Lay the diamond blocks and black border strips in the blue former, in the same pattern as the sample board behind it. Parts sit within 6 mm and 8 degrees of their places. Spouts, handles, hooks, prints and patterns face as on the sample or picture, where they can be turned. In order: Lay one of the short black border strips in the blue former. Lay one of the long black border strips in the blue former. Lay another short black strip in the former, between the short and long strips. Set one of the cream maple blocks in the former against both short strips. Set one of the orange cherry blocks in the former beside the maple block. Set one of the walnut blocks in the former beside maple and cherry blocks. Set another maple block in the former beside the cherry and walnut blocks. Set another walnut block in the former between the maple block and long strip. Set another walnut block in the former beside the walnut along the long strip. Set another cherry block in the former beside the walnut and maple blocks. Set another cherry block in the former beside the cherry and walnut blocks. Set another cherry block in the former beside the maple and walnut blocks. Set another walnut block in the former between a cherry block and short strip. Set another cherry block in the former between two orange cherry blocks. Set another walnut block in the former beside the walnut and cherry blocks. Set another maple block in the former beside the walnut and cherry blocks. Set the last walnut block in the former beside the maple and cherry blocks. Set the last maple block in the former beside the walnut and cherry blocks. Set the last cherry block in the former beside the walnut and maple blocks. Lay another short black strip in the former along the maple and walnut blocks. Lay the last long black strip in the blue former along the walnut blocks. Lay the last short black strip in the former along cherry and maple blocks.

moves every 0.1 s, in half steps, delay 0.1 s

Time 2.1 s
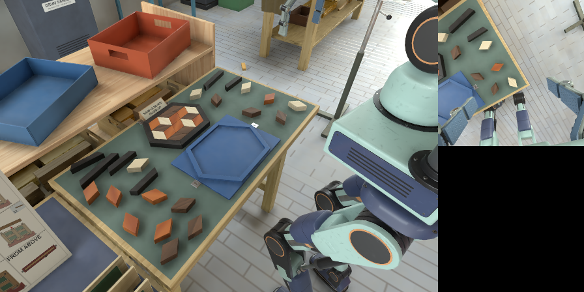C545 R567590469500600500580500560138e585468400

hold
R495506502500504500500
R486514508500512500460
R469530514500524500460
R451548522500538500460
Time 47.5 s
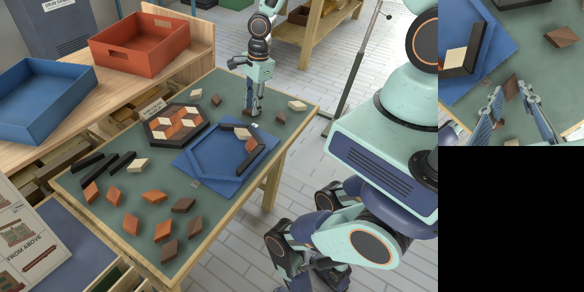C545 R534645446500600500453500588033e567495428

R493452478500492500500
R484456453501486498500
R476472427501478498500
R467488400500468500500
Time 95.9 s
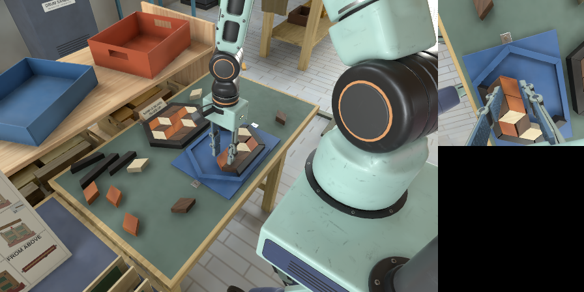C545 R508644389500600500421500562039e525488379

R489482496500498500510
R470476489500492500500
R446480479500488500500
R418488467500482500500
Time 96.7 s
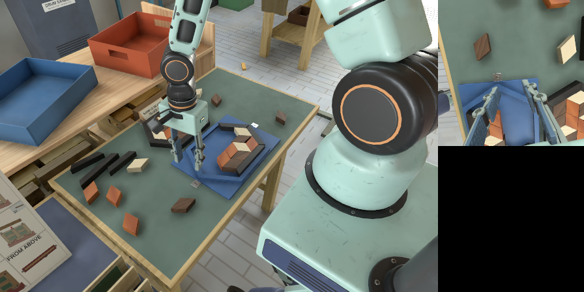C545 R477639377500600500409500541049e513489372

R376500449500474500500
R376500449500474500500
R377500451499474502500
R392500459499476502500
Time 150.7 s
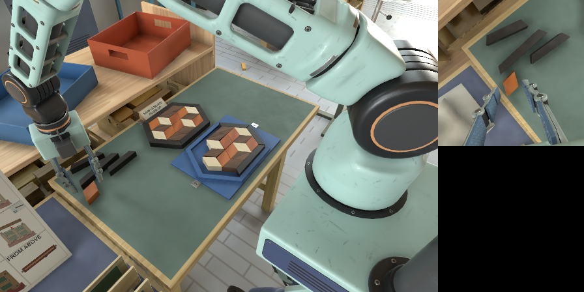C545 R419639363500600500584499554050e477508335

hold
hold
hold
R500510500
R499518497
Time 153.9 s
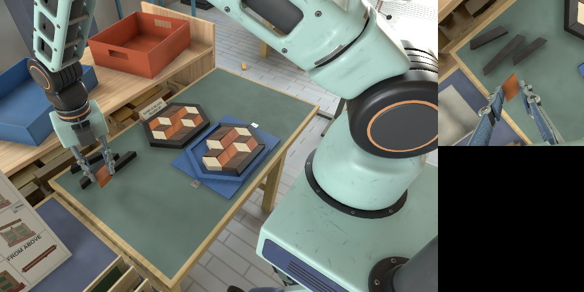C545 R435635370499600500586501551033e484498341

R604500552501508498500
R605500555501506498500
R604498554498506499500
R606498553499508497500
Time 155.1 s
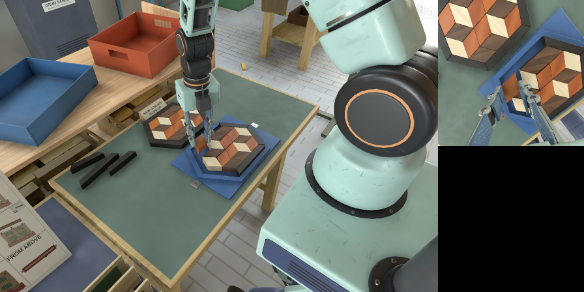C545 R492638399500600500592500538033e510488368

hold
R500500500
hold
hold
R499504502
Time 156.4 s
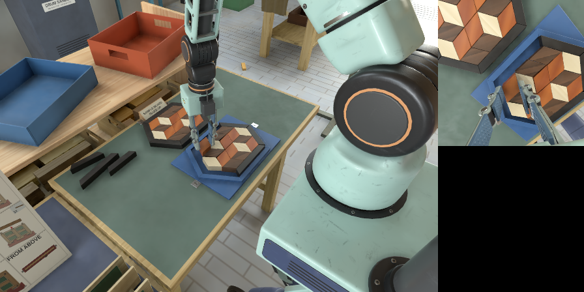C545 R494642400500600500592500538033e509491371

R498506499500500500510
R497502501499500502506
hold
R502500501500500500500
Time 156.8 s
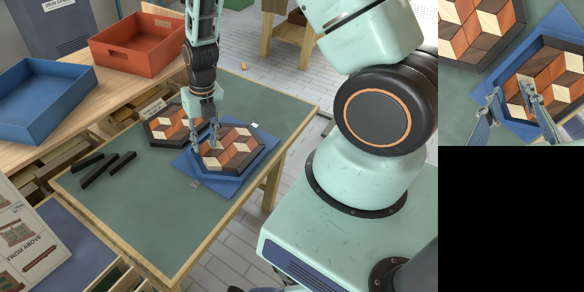C545 R494643399500600500592500538039e510492372

R500500500
hold
hold
hold
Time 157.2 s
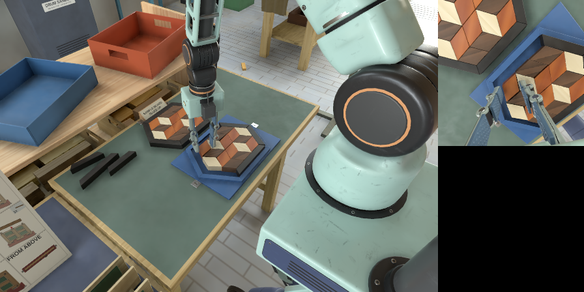C545 R494643400500600500592500538039e509492372

R496490499500502500500
R488482498500506500484
R466480494500516500500
R443482491500528500500
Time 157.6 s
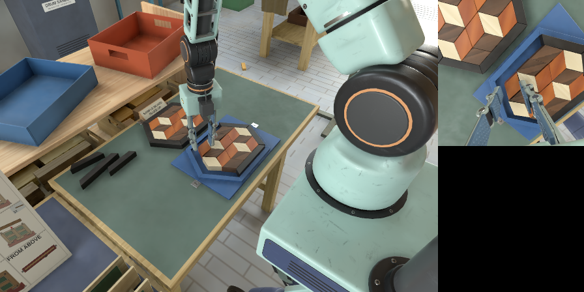C545 R490640399500600500595500533034e508490368

R418490486501542498500
R395498484501552498500
R381502481500558500500
R375502480500562500500
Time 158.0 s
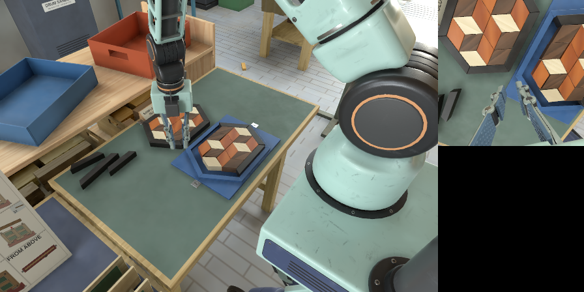C545 R469639395500600500600500497023e494495356

R376502478500562500500
R376502478500560500500
R393500483502554501500
R413500486502544501500
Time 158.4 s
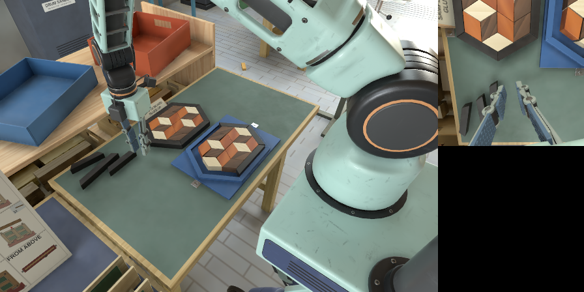C545 R443639391501600500589499455023e481505344

R437500491501530503500
R464502495499518502500
R484500498499510502500
hold
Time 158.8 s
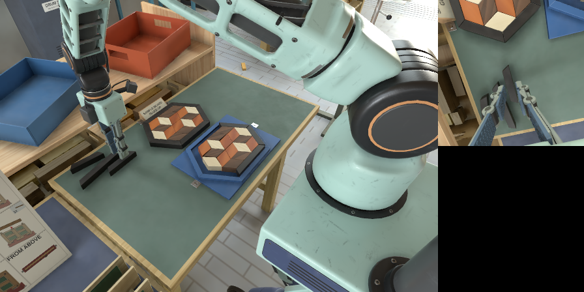C545 R433639389500600500581499441023e477511341

hold
hold
hold
R498510499
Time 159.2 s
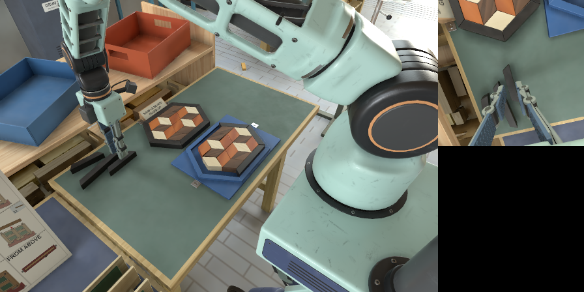C545 R433639389500600500581500441023e477510341

R498520499
R498530499
R498532499
R498524499
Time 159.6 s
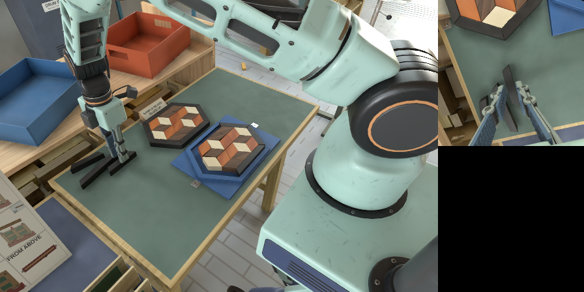C545 R433644389500600500581500441023e476514342

R500516500
hold
R500502500
R500500500500500500491
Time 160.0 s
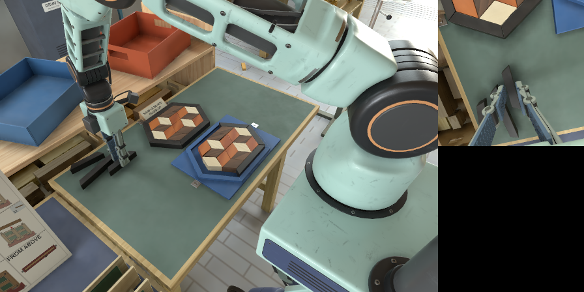C545 R433646389500600500581500441023e475515342

hold
hold
hold
hold
R500500500500500500495
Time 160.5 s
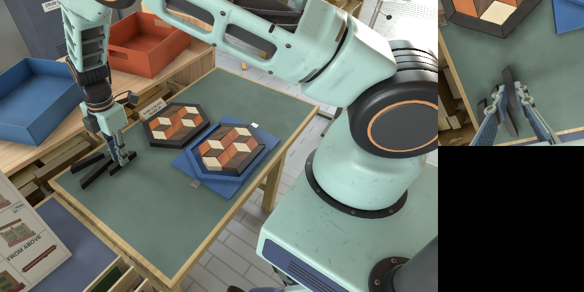C545 R433647389500600500581500441018e475516342

hold
hold
R500490500
R500478500
R504462500
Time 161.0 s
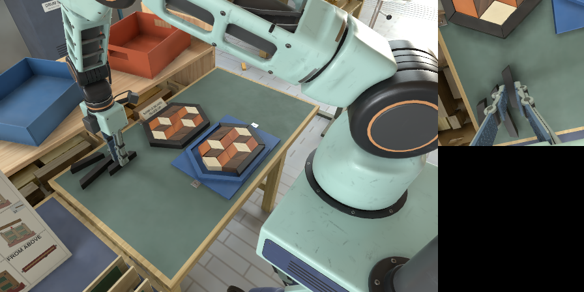C545 R433645389500600500581500441018e476514342

R511452498500504500500
R530458494500512500500
R553472490501522498500
R582486488501534498500
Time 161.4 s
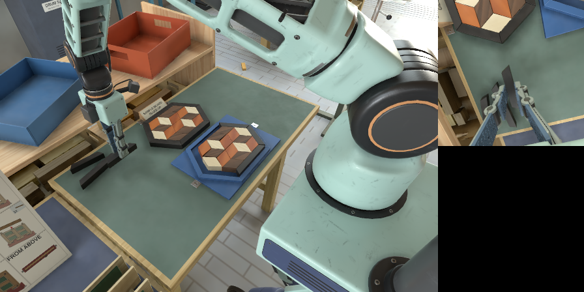C545 R438637388499600500577500436018e479505339

R604494484501544498500
R617500480498550499500
R621500480499552497500
R627500480499552497500
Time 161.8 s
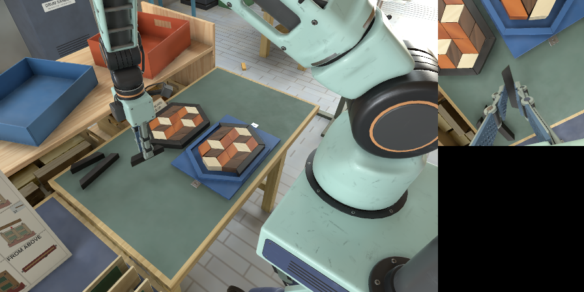C545 R460636385499600500551500414018e487494339

R626498479501552498500
R626500479499554497500
R621504480499552497500
R607508483499544497500e538482540
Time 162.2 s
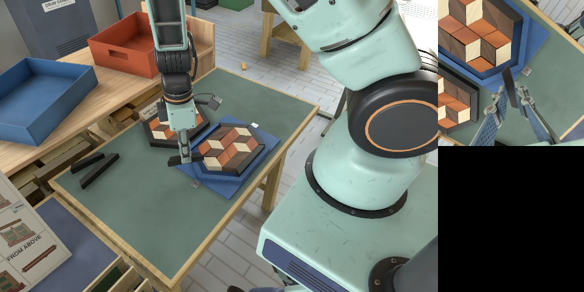C545 R488636380499600500513500401018e497486345

R587510486499536497500e535488543
R560510489499526497500e526494538
R537508493500516500500e518498526
R519504496e508500512
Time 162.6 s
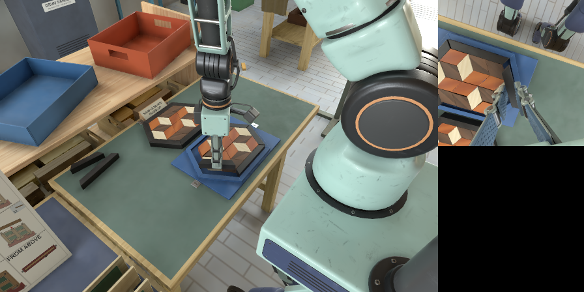C545 R504638378500600500488500401018e503484353

Re503500503
hold
hold
R496502500
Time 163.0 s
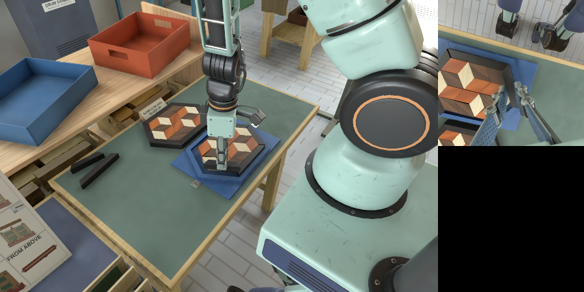C545 R506638378500600500487500401018e504484354

R494504500
R496506500
R497506501
R500510500
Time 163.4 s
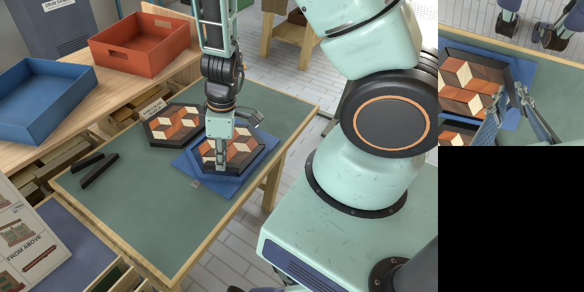C545 R505639378500600500487500401018e503485354

R500514500
R499514502
R500512504
R500510504
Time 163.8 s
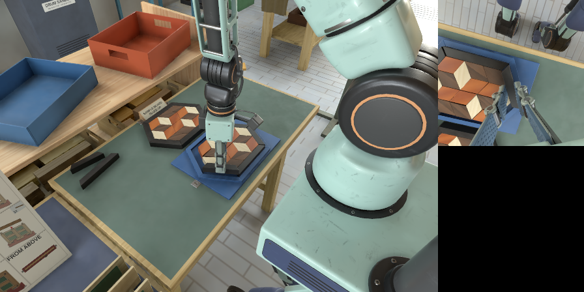C545 R505642378500600500487500401018e504487359

R499510502
R501506498
R500502496
hold
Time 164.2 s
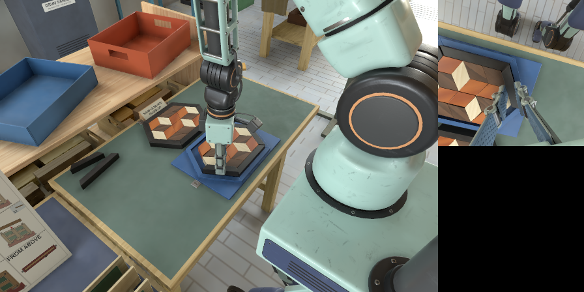C545 R505644378500600500487500401018e505487361

R500500500500500500510
R500500500500500500506
hold
hold
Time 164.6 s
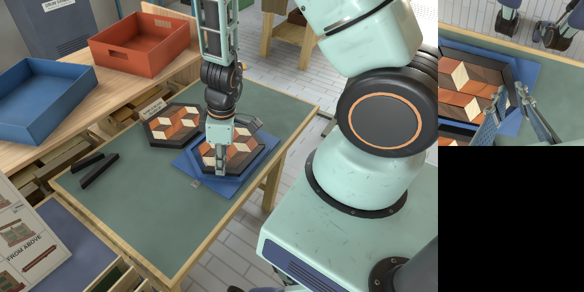C545 R505644378500600500487500401024e505487361

hold
hold
R496492500500498500500
R489482502500496500510
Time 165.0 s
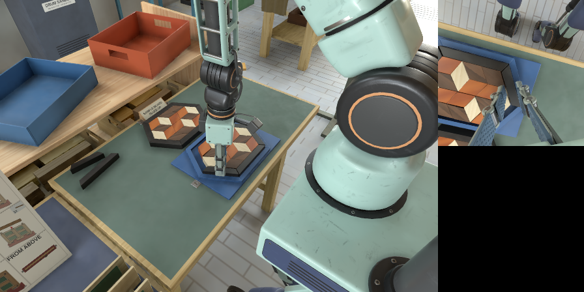C545 R504643378500600500488500401024e504487360

R469478503500488500500
R445480503500478500500
R417488505501468498500
R397498506501460498500
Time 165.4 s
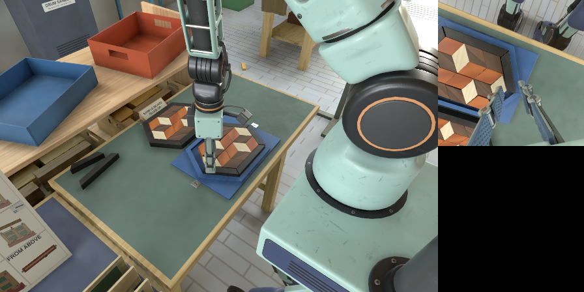C545 R493639378500600500503500400034e496487346

R381502508500456500500
R377502509499454502500
R375500508499452502500
R375500508501452503500
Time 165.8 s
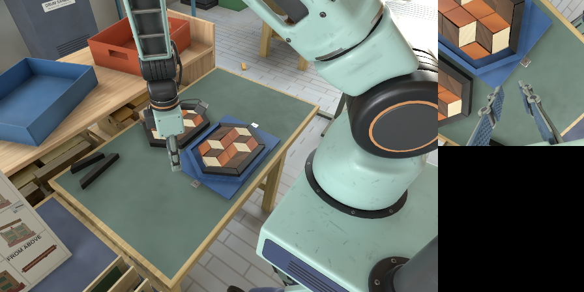C545 R467639380501600500537499407034e485495336

R373502508501452503500
R378502507499454502500
R377502509499454502500
R377502509501452503500
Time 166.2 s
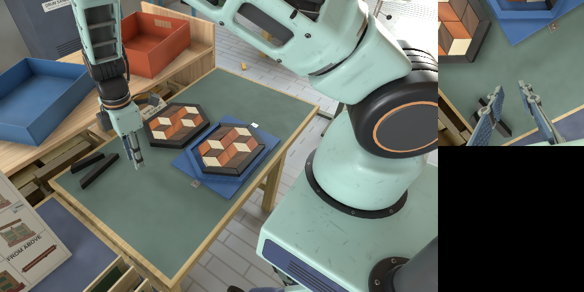C545 R440639382501600500567499426034e478506334

R390500508501458503500
R412500505499468504500
R440500505499478504500
R462500505501486503500
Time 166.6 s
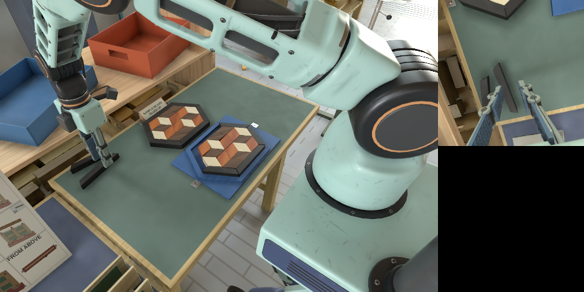C545 R421639383501600500584499445034e473516336

R480500501501494503500
hold
R500500500499500502500
hold
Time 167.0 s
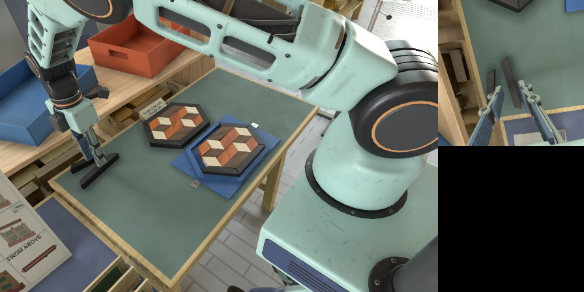C545 R419639383500600500585500448034e473517337

hold
R501508498500498500500
R499518497
R499528497
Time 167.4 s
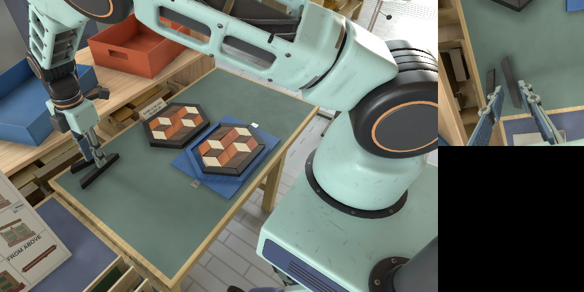C545 R419641382500600500586500449034e473519337

R500532500
R500526500
R498514499
R500506500
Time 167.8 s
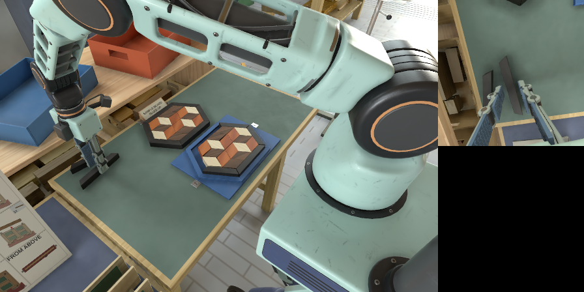C545 R419646382500600500586500449034e472522338

hold
R500500500500500500481
R500500500
hold
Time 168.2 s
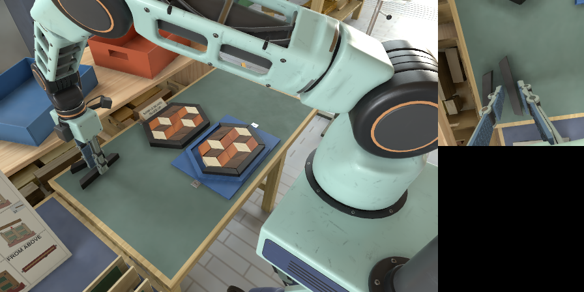C545 R419646382500600500586500449022e471522338

hold
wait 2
R500492500500500500495
R500480500500498500500
R502462501500496500500
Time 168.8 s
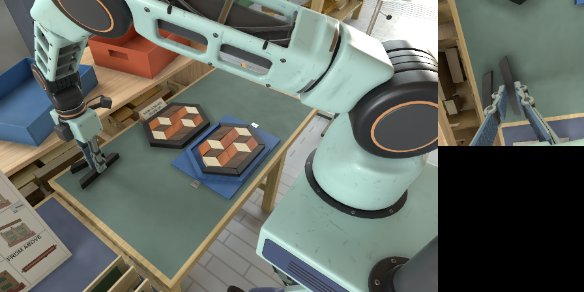C545 R419645382500600500586500449018e472521338

R507452503500492500500
R519458507500478500500
R534472513500462500500
R550486521500444500500
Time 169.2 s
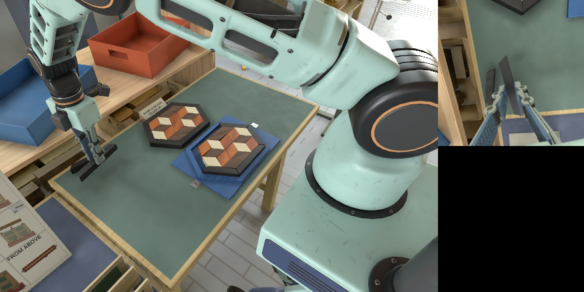C545 R422636383500600500592500460018e475512338

R563494526500428500500
R570500529498420499500
R571500527498416499500
R572500530500414500500
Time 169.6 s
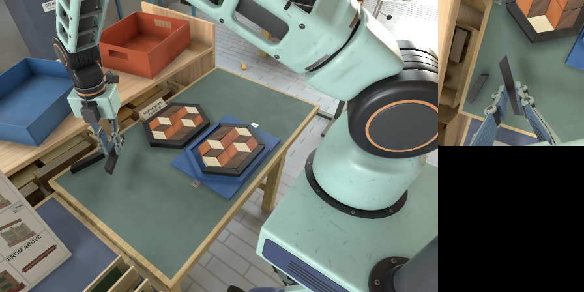C545 R436635389500600500599500513018e483503348

R572498530500414500500
R574498530500414500500
R574498530500414500500
R574500530500414500500
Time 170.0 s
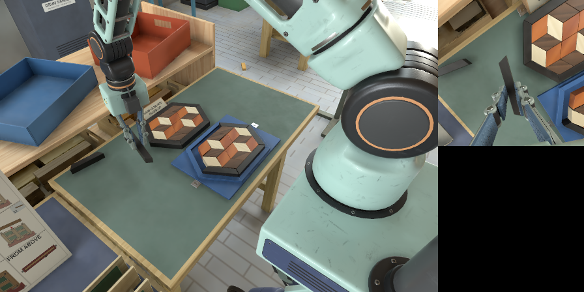C545 R452635396500600500572500570018e494497360

R572500530500416500500
R570498529500416500500
R572498530500414500500
R573498532500414500500
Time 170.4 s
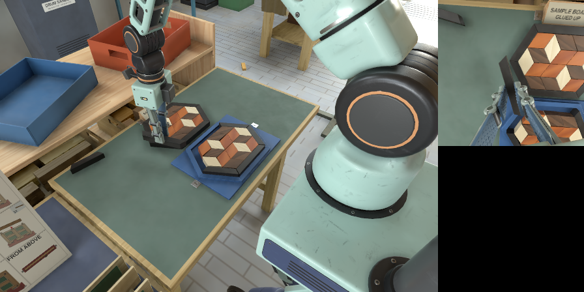C545 R467635402500600500516500599018e507493370

R574500530500414500500
R572502530500414500500
R568504530502418501500
R562508528502428501500e551500530
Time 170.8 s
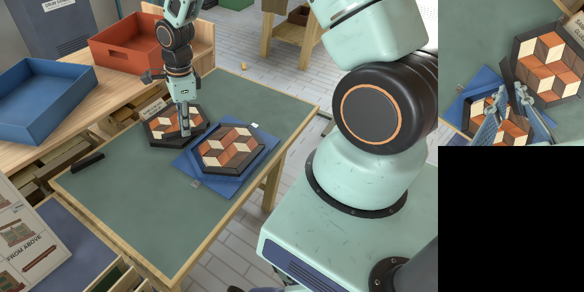C545 R484636409500600500454500589018e521491380

R552510522500440500500
R536510513500458500500
R521506508500474500500
R509502504
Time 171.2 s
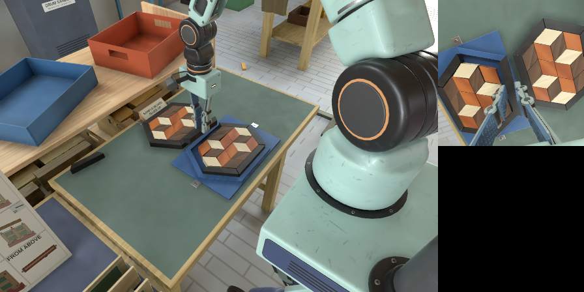C545 R494638413500600500423500564018e528492384

hold
R500500500500500500500
hold
hold
R505502498
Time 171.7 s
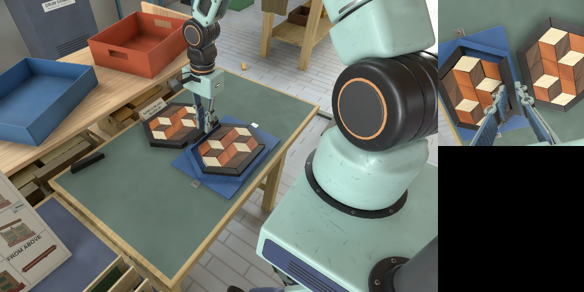C545 R494638414500600500421500561018e528492384

R510504497
R509506499
R504508501
R502512501
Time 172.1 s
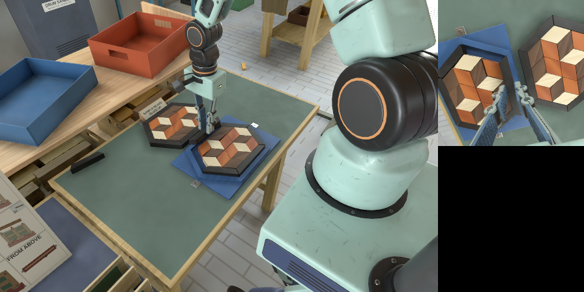C545 R496639413500600500421500561018e529493385

R500514500
R503514499
R505512498
R506512496
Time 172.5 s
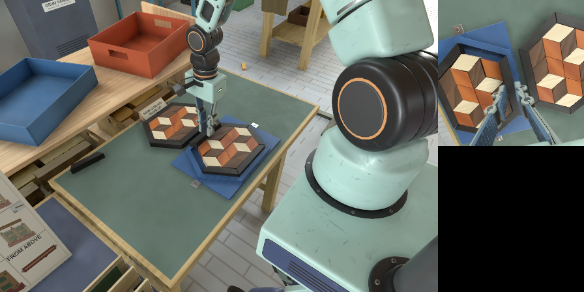C545 R496642413500600500421500561018e528495386

R501512498
hold
R497502501
R499500502
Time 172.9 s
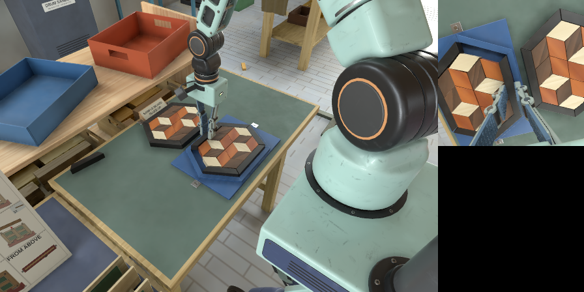C545 R497644413500600500421500561018e527496386

R499500502500500500510
R500500500500500500506
hold
hold
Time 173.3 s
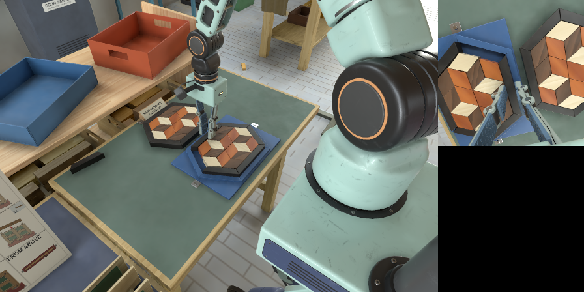C545 R496644413500600500421500561024e527496387

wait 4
R500502500
hold
hold
R500498500
R496492499500500500505
R482482495
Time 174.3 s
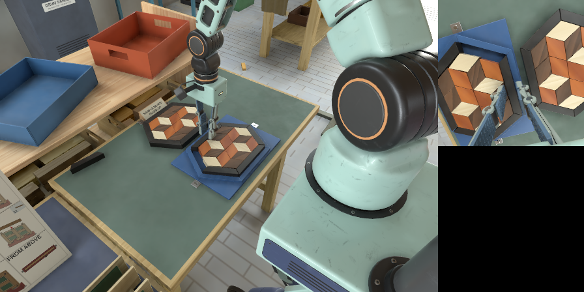C545 R496643413500600500421500561024e527495386

R465478491500502500500
R440482484500504500500
R419488478500506500500
R397494474500508500500
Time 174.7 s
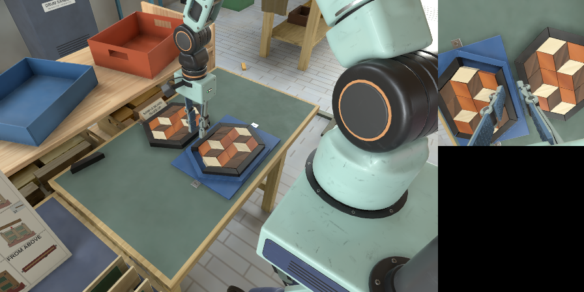C545 R484639410500600500423500564029e521494382

R387498470500508500500
R385500469500508500500
R383500471500508500500
R387502472500508500500
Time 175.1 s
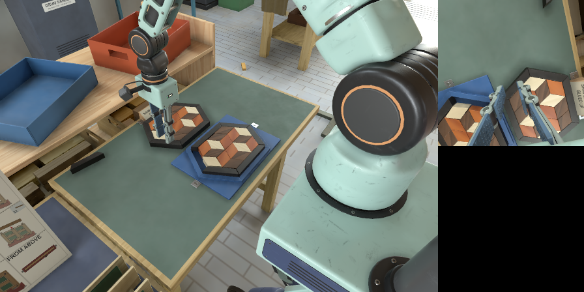C545 R459639403500600500427500568029e506500377

R387502470500508500500
R384500469499508502500
R383500471501508503500
R385500471502508501500
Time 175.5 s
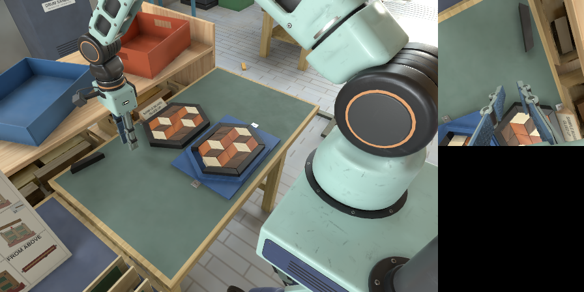C545 R434639397500600500431500572029e493509371

R387500472500508500500
R400502475499508502500
R420502480501508503500
R445500488
